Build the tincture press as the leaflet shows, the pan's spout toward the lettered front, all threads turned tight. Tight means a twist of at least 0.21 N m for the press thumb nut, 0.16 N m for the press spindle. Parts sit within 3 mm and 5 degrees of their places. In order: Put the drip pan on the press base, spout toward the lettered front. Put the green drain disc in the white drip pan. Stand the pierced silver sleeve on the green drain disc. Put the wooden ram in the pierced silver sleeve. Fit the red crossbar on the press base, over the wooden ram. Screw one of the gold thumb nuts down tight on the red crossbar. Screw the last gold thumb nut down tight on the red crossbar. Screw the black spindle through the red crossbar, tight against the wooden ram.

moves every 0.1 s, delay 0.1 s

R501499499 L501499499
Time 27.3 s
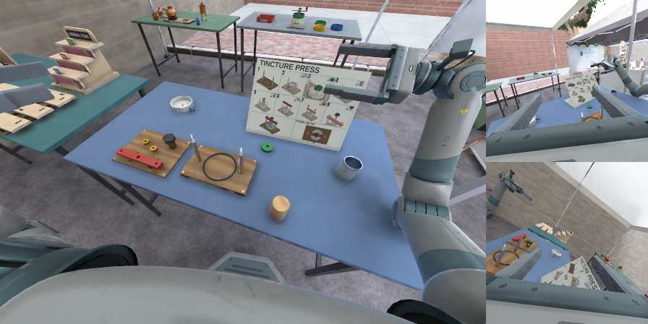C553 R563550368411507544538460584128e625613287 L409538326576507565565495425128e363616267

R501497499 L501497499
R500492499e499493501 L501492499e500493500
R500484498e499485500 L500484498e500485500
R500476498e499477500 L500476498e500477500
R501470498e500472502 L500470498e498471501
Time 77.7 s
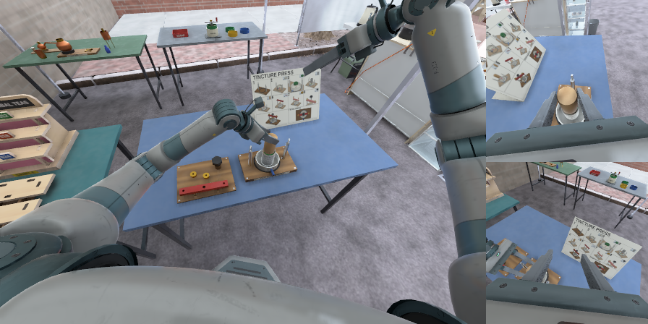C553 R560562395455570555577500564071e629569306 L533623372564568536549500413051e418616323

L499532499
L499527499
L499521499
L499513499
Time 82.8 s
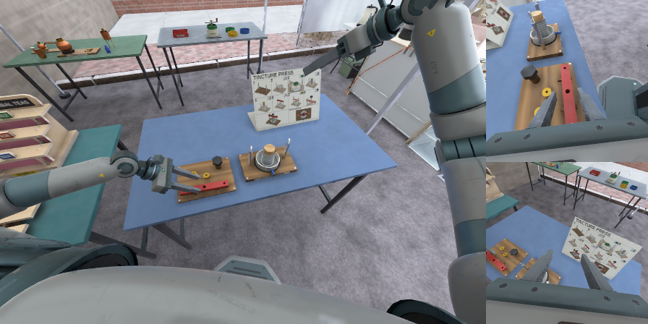C553 R560562395455570555577500564071e630569306 L456652333567573515522500402053e346583271

L513514500
L514516501
L513514502
L511510501
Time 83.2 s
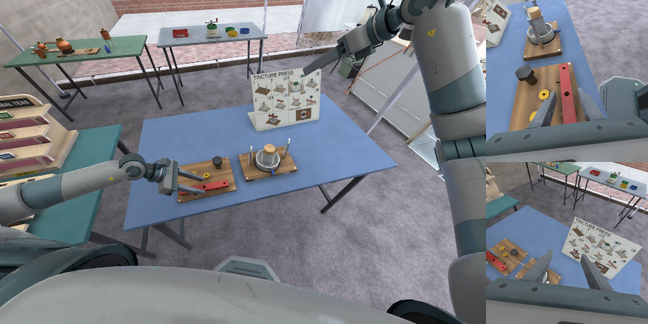C553 R560562395455570555577500564071e630569306 L460657333567573514521500402053e349591272

L507506501
L505503500
hold
L501500499
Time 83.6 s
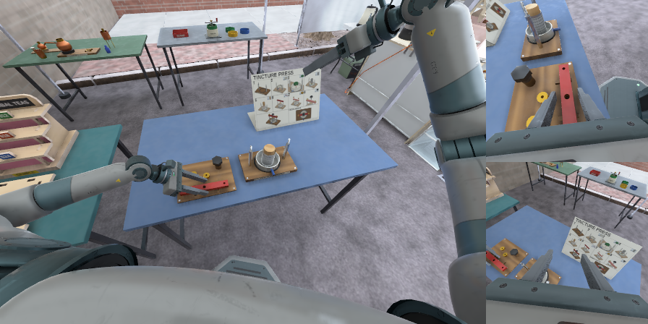C553 R560562395455570555577500564071e630569306 L462659334567573515522500402053e351594273

hold
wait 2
L501499499500500500471
hold
hold
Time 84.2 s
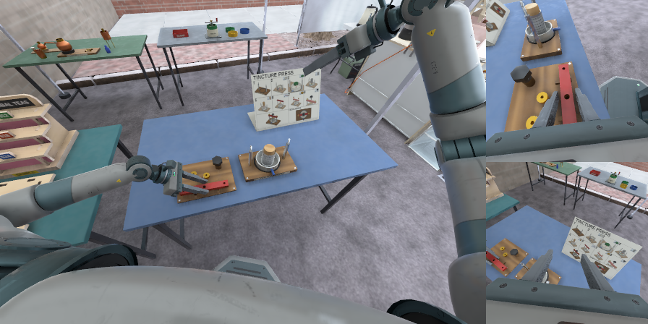C553 R560562395455570555577500564071e630569306 L462659334567573515522500402029e351594273

hold
L500498499
L500491499500500500493
L501480499500500500504
L503462501
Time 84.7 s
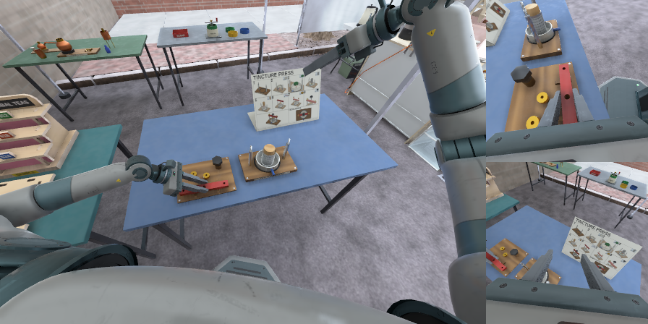C553 R560562395455570555577500564071e630569306 L462657334566573514522500402030e351593273

L506446502
L512437505
L518435508
L528439513
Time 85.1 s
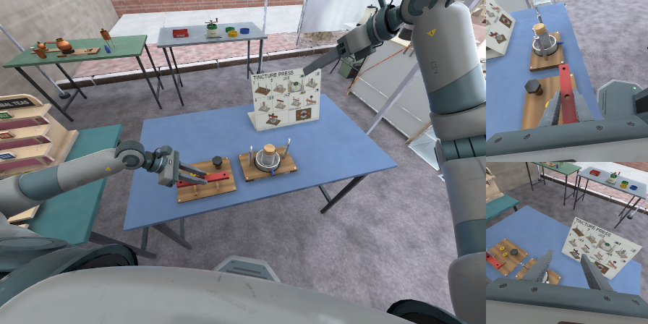C553 R560562395455570555577500564071e630569306 L465637336566574515522500402030e350588278

L536445517
L545454521500499499500
L550462524
L555472527e555522560
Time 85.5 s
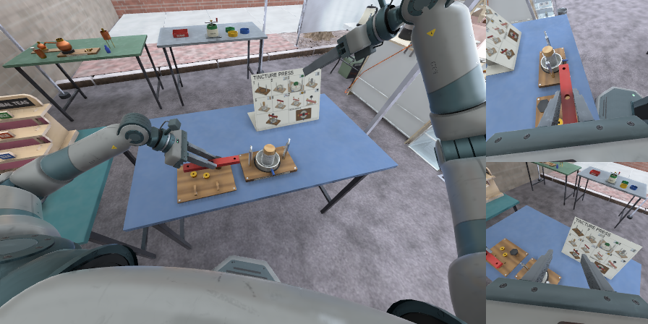C553 R560562395455570555577500564071e630569306 L479621343566574515522499403030e363596295

L558479529501499500500e559518558
L560486530e562515554
L561490530
L561493529501499499500
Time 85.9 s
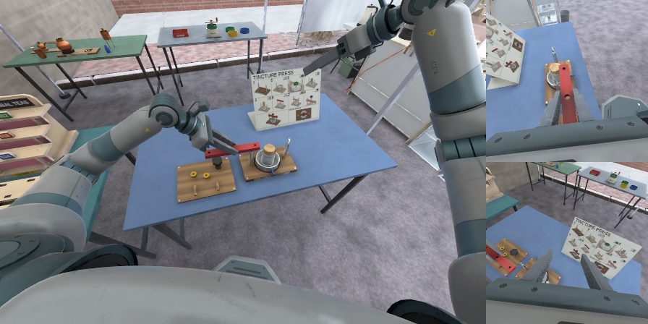C553 R560562395455570555577500564071e630569306 L500615354566574515523500403030e384601315

L560495529
L559497530
L558500530500498500500
L554505528
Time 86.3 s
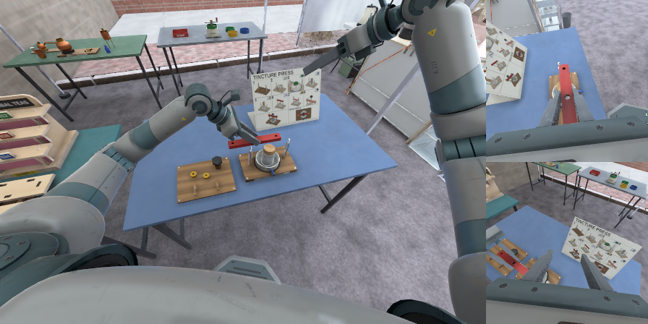C553 R560562395455570555577500564071e630569306 L521614365566574516524500403030e405603327

L547511523
L531515516501499499500
L516517508
L504514503
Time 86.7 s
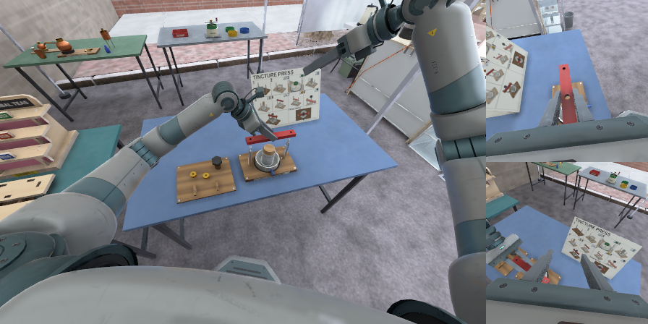C553 R560562395455570555577500564071e629569306 L534619371566574517525500403030e417604331

L499510500
hold
hold
hold
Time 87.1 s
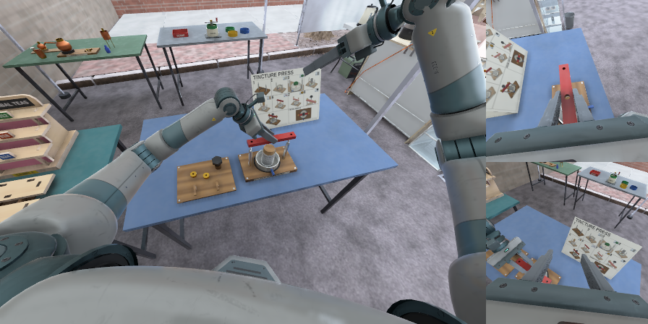C553 R560562395455570555577500564071e630569306 L534622372566573517525500403030e418606330

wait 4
L498499499
hold
hold
hold
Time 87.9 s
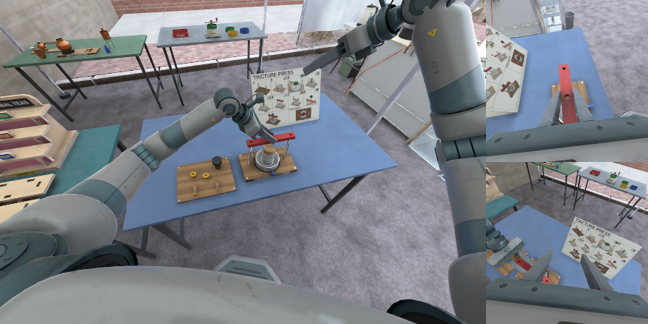C553 R560562395455570555577500564071e630569306 L534622372566573517525500403030e417606330

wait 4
L499500498
L499502498
L498504498
L499504498
L499504499
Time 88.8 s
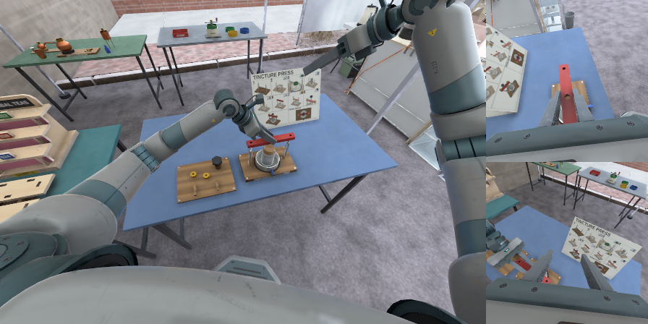C553 R560562395455570555577500564071e630569306 L533624372566573517525500403030e417607329

L499505499
L499505499
L499505498
L499505498
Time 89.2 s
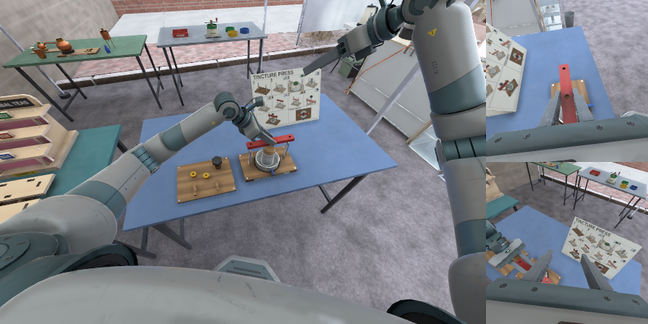C553 R560562395455570555577500564071e630569306 L533626372566573517525500403030e416608328

L499505499
L499505499
L500505499
L500505499
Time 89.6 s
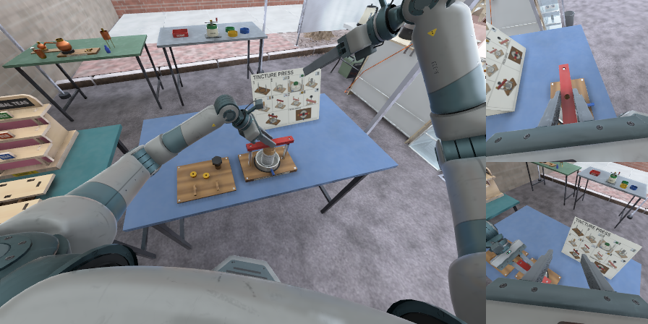C553 R560562395455570555577500564071e630569306 L533628371566573517525500403030e416609328

L500505499
L499504499
L499504499
L499504499
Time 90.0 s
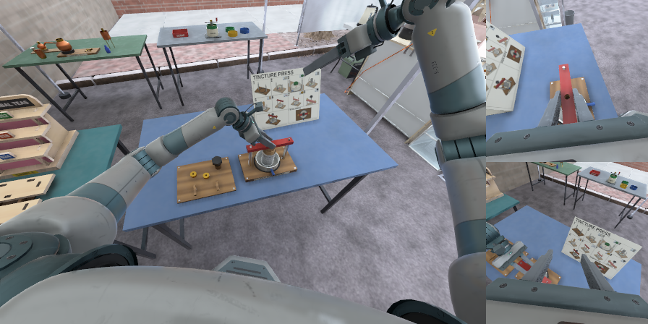C553 R560562395455570555577500564071e630569306 L533630371566573517525500403030e416610327

L499504499
L499503499
hold
L499501499
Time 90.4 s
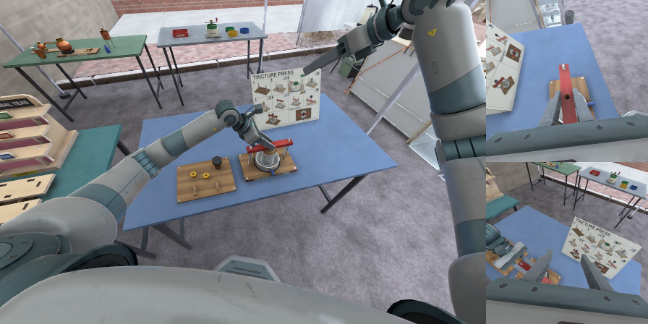C553 R560562395455570555577500564071e630569306 L533632372566573517525500403030e416611326

hold
hold
L499499499
hold
hold
hold
L499498499
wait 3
L500499499500500500512
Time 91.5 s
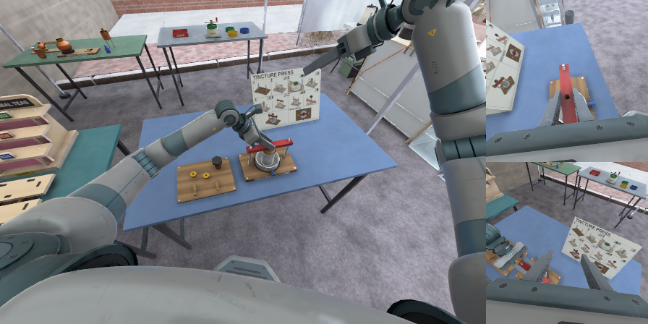C553 R560562395455570555577500564071e630569306 L533632372566573517525500403030e416611326

hold
hold
hold
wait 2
R505495503500502500500 L494494497
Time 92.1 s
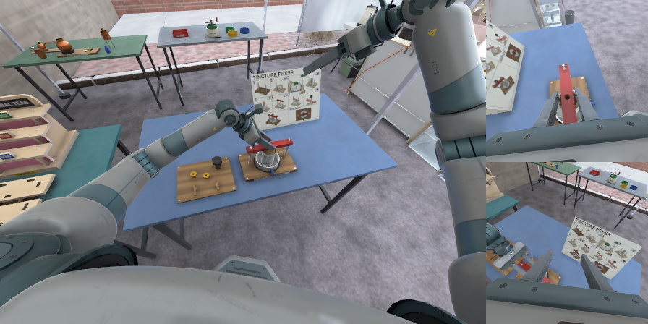C553 R560562395455570555577500564071e630569306 L533632372566573517525500403042e416611326

R513491508500505500500 L486488495
R527487517500508500500 L471480492500500502500
R539487525500510499500 L457476489499500504510
R549492531500510499500 L444481487498500508500
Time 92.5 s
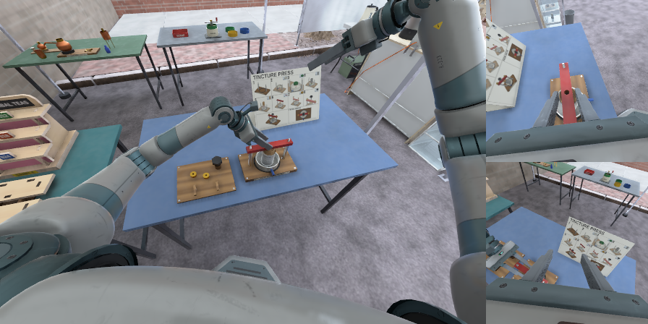C553 R568559400459570558582500558071e630566306 L525626369564575517525500403052e409608326

R553498533500508500500 L435490485497500512500
R551506532500506500500 L430500484496500515500
R546510529 L429507484495501517500
R533510521 L428513484495501518500
